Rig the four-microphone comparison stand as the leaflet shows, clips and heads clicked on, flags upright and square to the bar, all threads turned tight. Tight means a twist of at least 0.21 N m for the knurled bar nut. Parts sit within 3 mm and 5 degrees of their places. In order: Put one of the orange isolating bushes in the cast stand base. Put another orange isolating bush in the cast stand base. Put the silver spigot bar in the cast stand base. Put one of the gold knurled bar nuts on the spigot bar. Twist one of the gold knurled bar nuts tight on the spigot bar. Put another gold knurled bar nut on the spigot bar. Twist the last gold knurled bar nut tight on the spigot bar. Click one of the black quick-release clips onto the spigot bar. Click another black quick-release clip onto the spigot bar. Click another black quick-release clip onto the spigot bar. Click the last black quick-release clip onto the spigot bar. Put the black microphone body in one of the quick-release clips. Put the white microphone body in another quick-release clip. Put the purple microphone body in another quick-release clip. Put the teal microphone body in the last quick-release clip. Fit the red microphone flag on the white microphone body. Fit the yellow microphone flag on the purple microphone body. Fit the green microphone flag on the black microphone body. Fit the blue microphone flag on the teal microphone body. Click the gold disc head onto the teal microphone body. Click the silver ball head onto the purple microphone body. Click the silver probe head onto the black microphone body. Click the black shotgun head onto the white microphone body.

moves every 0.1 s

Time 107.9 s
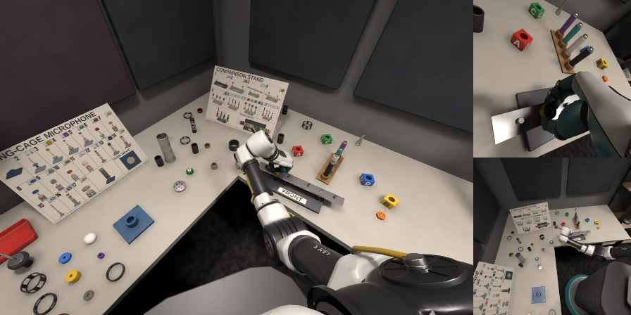C549 R543664378499600501599501515020t516529624i524564625m506564625r490542556l478542551e528622291 E482548

R500497499499561499500
R500496499499546499500
R500496498499524499500
hold
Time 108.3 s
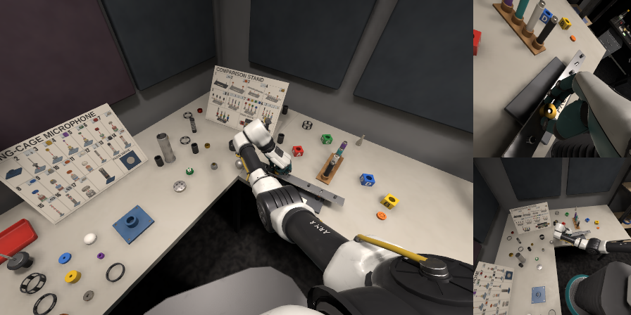C549 R543663377500600500594500465020t515529624i524564625m506564625r490542556l478542551e525610305 E482548

hold
R500496498t501516496i498494499m500493498r500501500
R500495499500499500500t500507498i499497499m500497499
R500494499500496500500t500499500i500501500m500501500r500499500
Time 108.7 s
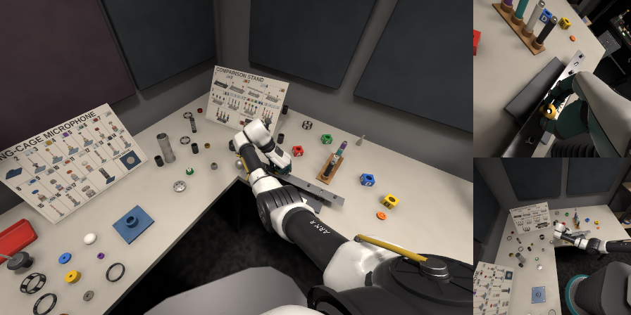C549 R543663377500600500594500466022t516528624i524565625m506564625r490543556l478542551e524609306 E482548

R500494499500489500500t500498500i501502500m500503500r500499500
R499495498500471500500t500496500i501505500m500505500
R499497498500453500500t500494500i500506500m500507500r500499502l500499501
R499499498500441499500r500499506l501498505
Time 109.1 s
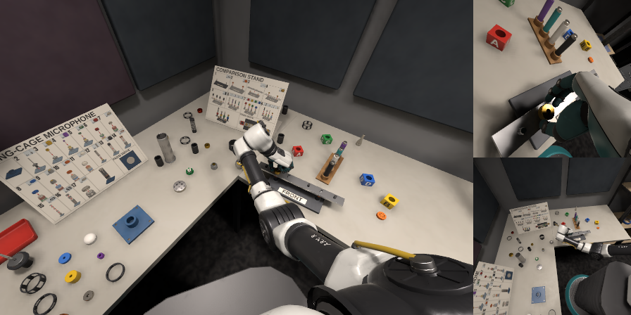C549 R543662378499600500600501508033t515523624i524570625m506570625r490541557l478541551e526617298 E482548

R500498499501438499500t500497500r500499506l501499504
R500499498501438499500i500501500l500500505
R500499499500438500500r500500502l500499504
R499498499500439500500r500500502l500499504
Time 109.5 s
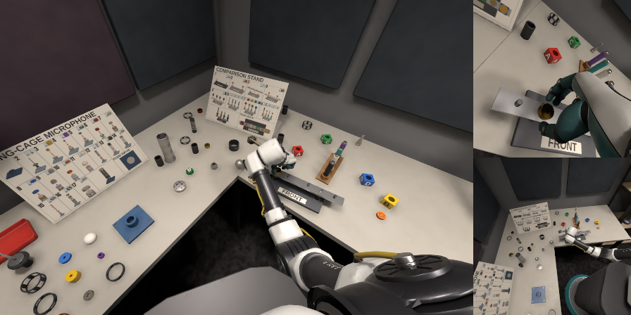C549 R543662378500600499563500578036t515521624i524572625m506572625r490541563l478539557e536628282 E482548

R499498500500439500500r500500502l501499503
R499498499501439501500r500500502
R499499499501440501500r500500502
R499499499500441501500
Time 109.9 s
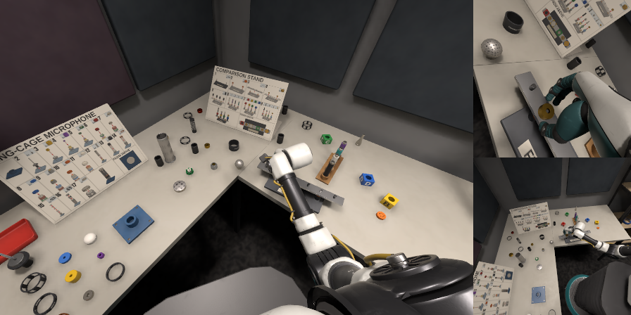C549 R542662378501600500488500599036t515521624i524572625m506572625r490541565l479539560e554629276 E482548

R499499499500441501500
R499497500500442501500
R499498500499443501500
R499498500499444501500
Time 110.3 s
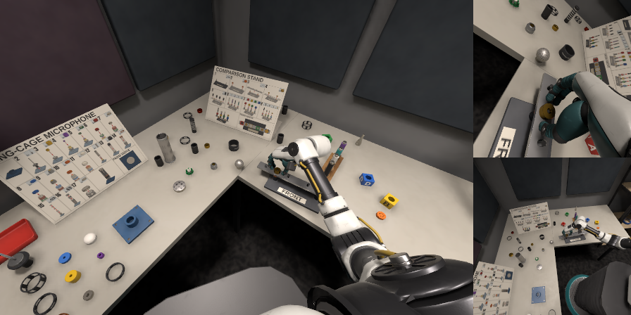C549 R542662378502600500423501563036t515521624i524572625m506572625r490541566l479539560e568621283 E482548

R499498500499444501500
R500497500499445501500
R499497500499447501500
R499498499499449501500i500501500
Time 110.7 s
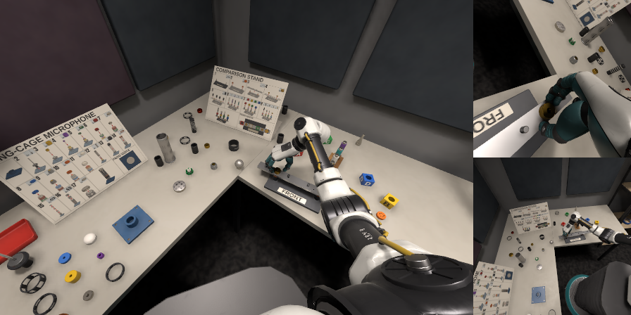C549 R542662378501600501400501497036t515521624i524572625m506572625r490541566l479539560e563612300 E482548

R498499498499459501500
R498500498499470500500
R499500497499483500500
hold
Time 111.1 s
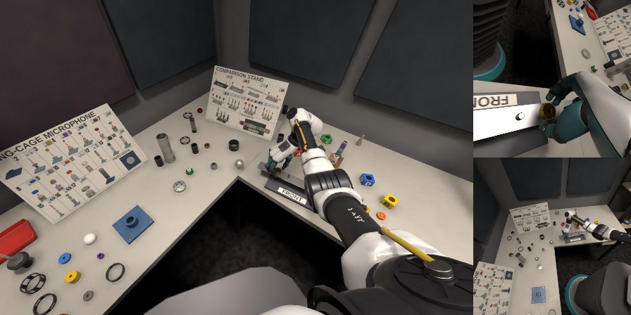C549 R543663377500600500407500462037t515521624i524573625m506572625r490541566l479539560e553602313 E482548

hold
hold
hold
Rt500505500i500496500m500495500
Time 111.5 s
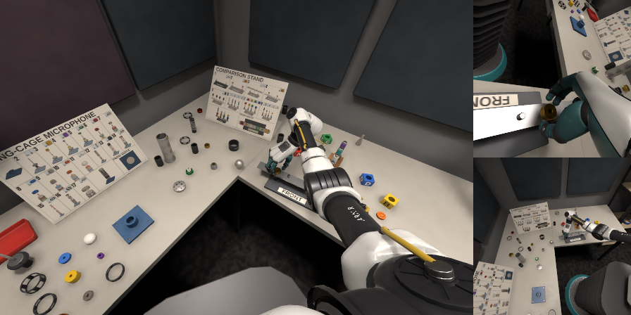C549 R542663377500600500408500462037t515521624i524572625m506572625r490541566l479539560e552601314 E482548

hold
Rt500505500m500495500
Rt499505500i500496500m500495500
Rm500495500
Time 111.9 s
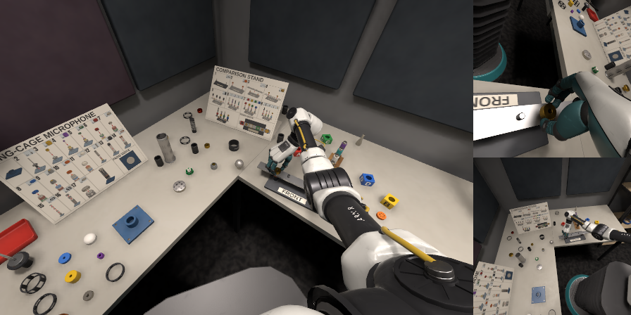C549 R542663377500600500408500462025t515527625i524567625m506566625r490541566l479539560e552601313 E482548

Rt500504500i500496500m500495500
Rt500499500i500496501m500500499
Rm500501499
Ri499495500
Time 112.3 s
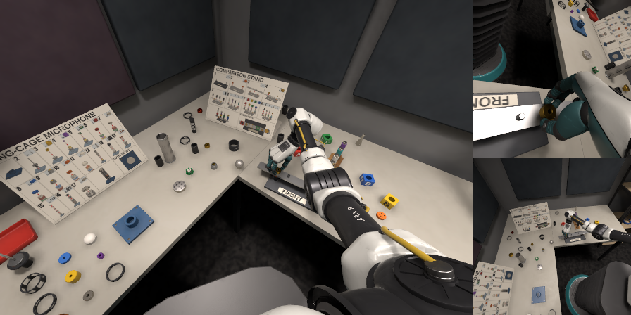C549 R542663377500600500408500462024t515526625i524563626m506566625r490541566l479539560e552601314 E482548

Rt500506499i499498499m500497500
Rt501512497i499495498m500494498r500500498l500500498
Rt501517495i499493497m500491497r500500497l501500497
R500498499500507500500t501513497i499494498m500493498
R500498499500520499500i499494498r500500497l501501497
R500498499501535499500r500500497
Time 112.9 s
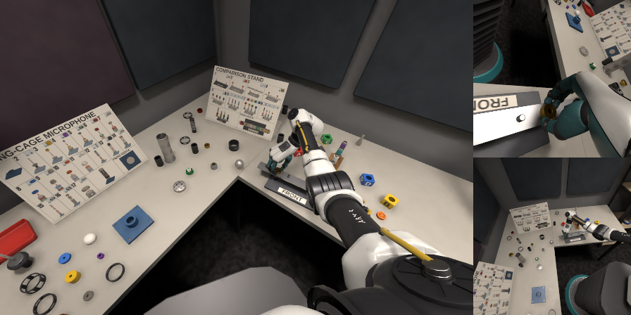C549 R542663377500600499404500471021t515529624i524564625m507565625r490541562l479539557e555604311 E482548

R500498498501546500500t501513496i499493498m499492497l500500498
R500498498501552501500t501515495i498491497m499491496r500500497l500500498
R499498499500554501500t502516495l500500498
R499498499500555500500r500501497l500501498
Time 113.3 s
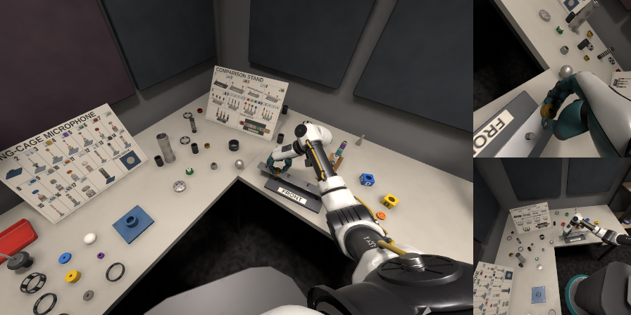C549 R542663378500600500406501534020t515529624i524563625m506565625r490540559l479540554e567616293 E482548

R499498499500557500500l500501498
R499498499501557500500t502515496
R499498499501557500500t502516496r499501499l500501499
R500498499501557500500r499501499l500501499
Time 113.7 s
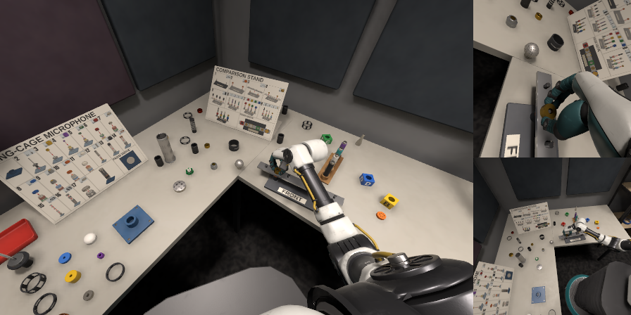C549 R542663378500600499454500589020t515529624i524564625m506564625r490541557l478541552e565625279 E482548

R500498499500559499500t502516495
R500498499500560499500
R500498499500562499500t501512496i499492498m500493497r500501499
R500498499500561499500t500512497
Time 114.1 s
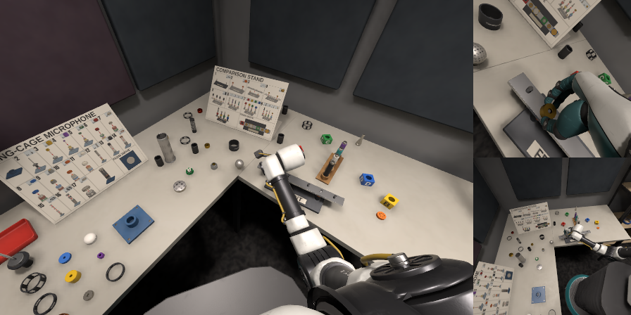C549 R542663378499600500530500595020t516529624i524564625m506564625r490542556l478542551e546630276 E482548

R500498499500561499500
R500498499500563499500t500511497i498493498m500494498
R500498498500563499500
R500498498499562499500
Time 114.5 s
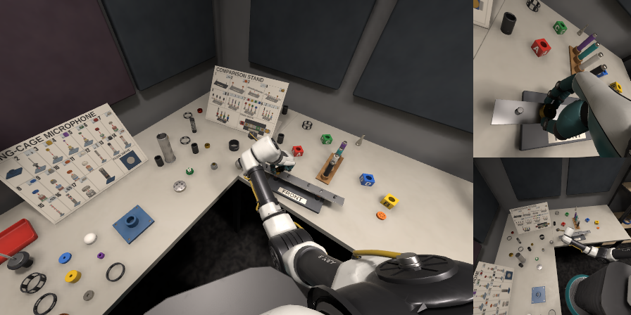C549 R543664378499600500590500544020t515529624i524563625m506564625r490543556l478542551e531625287 E482548

R500498498499561500500t501513496m500493498
R500497498500560500500t501515496i499493498
R500497498500545499500t501517495i499492498m500492497
R500497498500524499500
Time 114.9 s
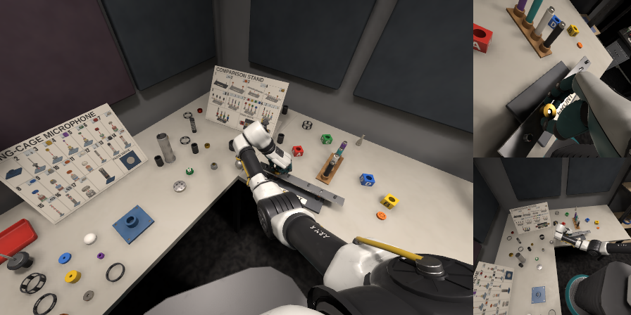C549 R543663377500600500596500471020t515528624i524563625m506564625r490543556l478542551e525611304 E482548

hold
R500497497500501500500t501512497i499495499m500494498
Rt502514496i498494498
Rt502516496i498493498m499493497
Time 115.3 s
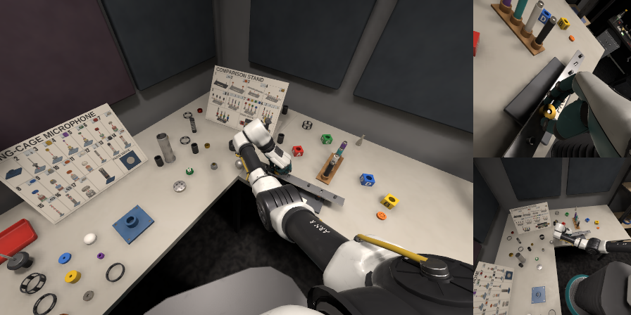C549 R543663377501600500593499465020t515528624i524563626m507564625r490543556l478542551e524609306 E482548

Rt501511497i499495498m499495498
R499497498500499501500t500502500i500499500m500499500
R499496498500498501500t499498500i500502500m501502500
R499495499500494500500t499496500i500504500m501504500
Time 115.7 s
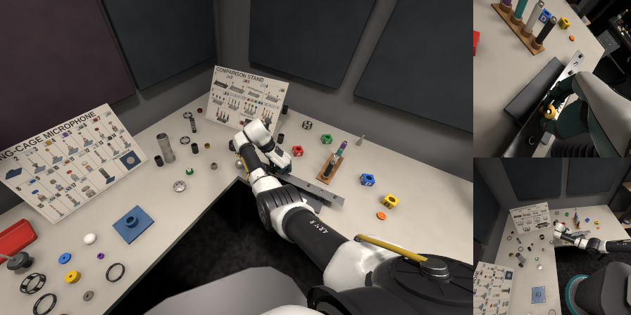C549 R543663377500600500594500465023t516527625i524564626m506564625r490543556l478542551e524609306 E482548

R499495499500485500500t499494500i500508500m500507500r500500501l500500501
R499497499500467500500t500494500i500508500m500507500r500498504l501498503
R500498499500450500500t500497500r500499504l501498505
R500499498501440500500i499502500r500498506l500499503
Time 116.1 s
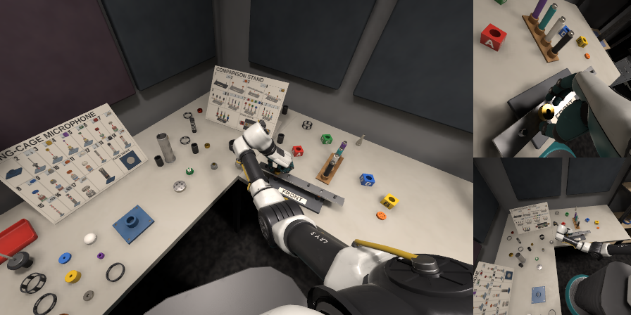C549 R543662378500600499600500502036t515521625i524572626m507572625r490541559l479540554e526618297 E482548

R500498498501438500500r500499505l500500502
R500498499501438500500r500500504l500500502
R499498500501438500500r500500502
R499498500501438500500r500500502l500500502
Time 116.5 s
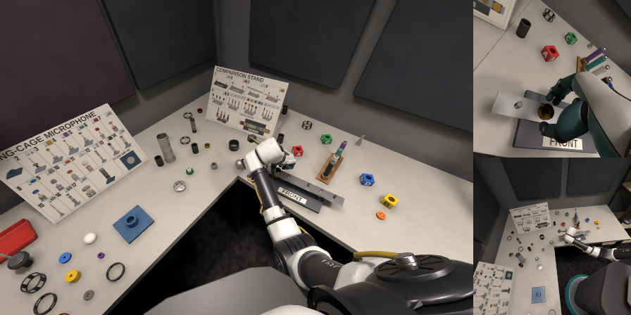C549 R543662378500600499567501574037t515521625i523573626m507572625r490541564l478540557e536628281 E482548

R499498499501439500500l500500502
R500498499501439500500
R499498499500441501500r500500501
R499498500500441501500
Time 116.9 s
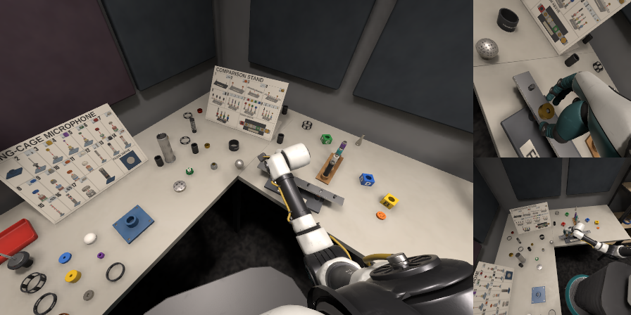C549 R542662378501600500494501600037t515521625i523573626m507572625r490540566l478540559e555629276 E482548

R499498500500441501500
R499497500500441501500l501499501
R499497500500443501500
R499497500499444501500
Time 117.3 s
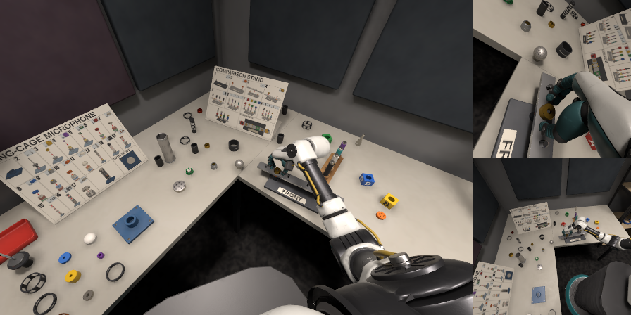C549 R542663378502600500426501567037t515521625i523573626m507572625r490540566l479539559e568621284 E482548

R499498500499444501500
R499497500499446501500
R499497500499448501500
R499497499499452501500
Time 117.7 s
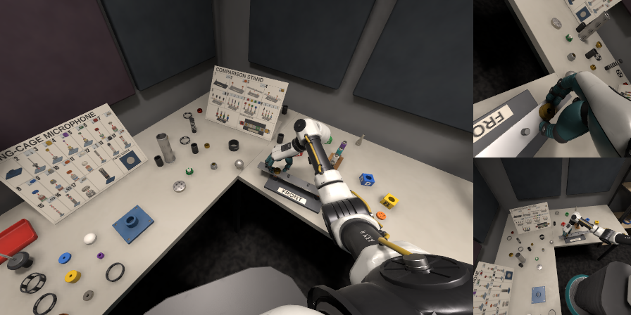C549 R542663378501600501400501503037t515521625i523573626m507572625r490540566l479539560e562611301 E482548

R499499498499461501500
R499501498499472501500
R499501498500485500500
hold
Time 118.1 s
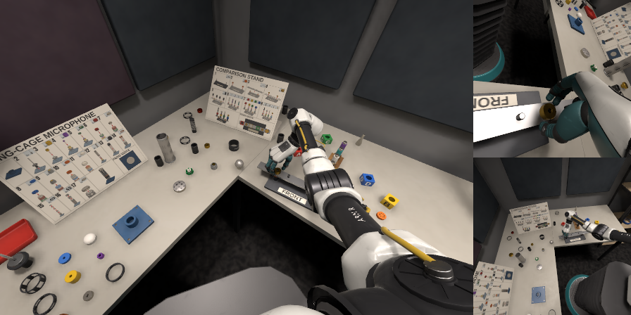C549 R542664378500600500407500463037t515521625i523573626m507572625r490540566l479539560e553601313 E482548

hold
hold
Rt500502500i500498500m500499500
Rt500506500i500494500m500495500
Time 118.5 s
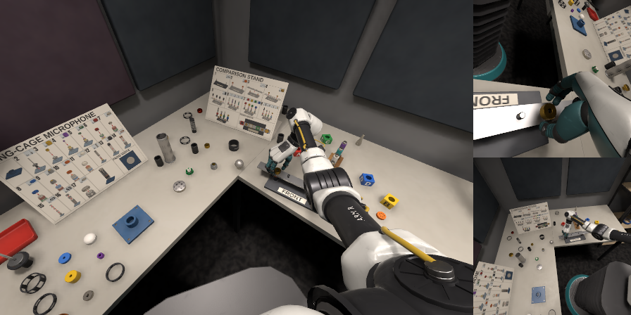C549 R542664378500600500407500462036t515521625i523572626m507572625r490540566l479539560e552601314 E482548

hold
Rt500505500i500494500m500495500
Rt500505500i500494500m500495500
Rt500505500i500494500m500495500
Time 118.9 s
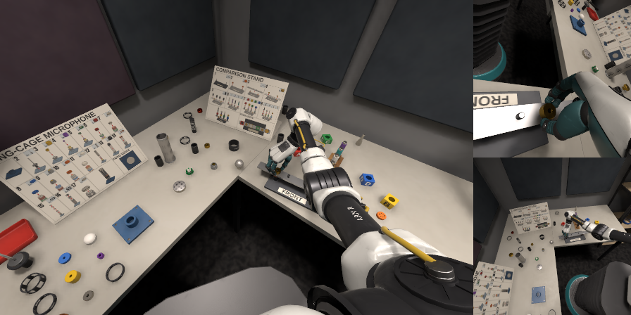C549 R542664378500600500407500462024t515527625i524566626m507566625r490540566l479539560e552601314 E482548

Rt500500499i500499499m500495500
Rt500506498i500496498m499498499
Rt501513497i499493498m499496498r500500497l500501498
R500498498t502517496i499491498m499495497l501500497
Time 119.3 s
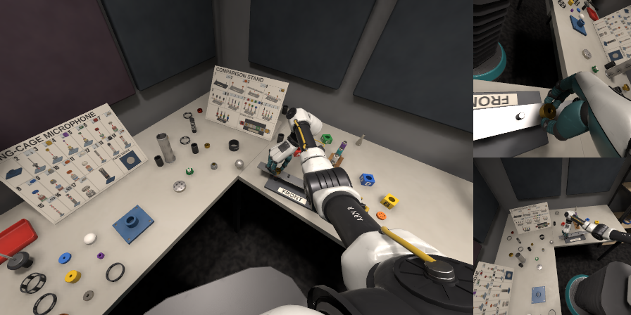C549 R542664378500600500407500462022t515528624i524565626m506564625r490540565l479539559e552601314 E482548

Rt502513497i499493499r500500497
R499498498500508500500i499492498m500495498r500500497l501500497
R499498498500521500500r500500497
R500498498500536500500r500500497l500500498
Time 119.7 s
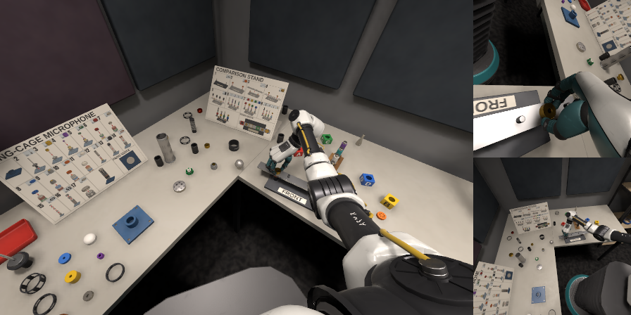C549 R542664378500600500402500478021t514528624i524564626m506564625r490540561l479539555e555604310 E482548

R500498497500547500500t502513496r500500497l500500498
R500498498500552500500t503516495i498491497m500494498l500500498
R499498498500555501500t504517495i498490497m500493497r500501497l500501498
R499498498501556501500l500501498
